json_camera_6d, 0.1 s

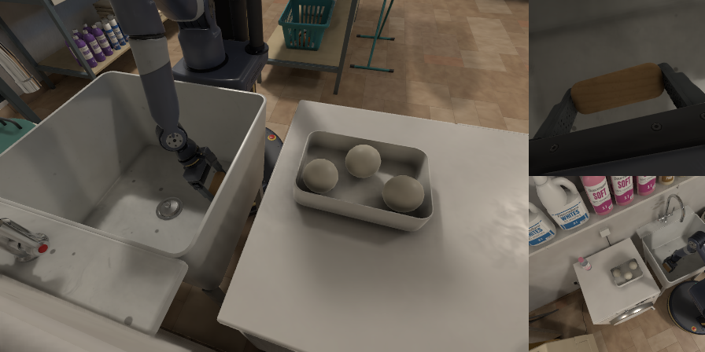R -152 29 809, 40 61 68, -19 79 -59, 94. Camera 732, -4 -61 -79
{"arm": {"position": [-0.152, 0.029, 0.809], "rotation": [0.894, -0.105, -0.435, -0.193, 0.785, -0.588], "gripper": 0.094}}

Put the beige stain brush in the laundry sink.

{"arm": {"position": [-0.152, 0.049, 0.836], "rotation": [0.895, -0.104, -0.434, -0.195, 0.783, -0.590], "gripper": 0.084}}
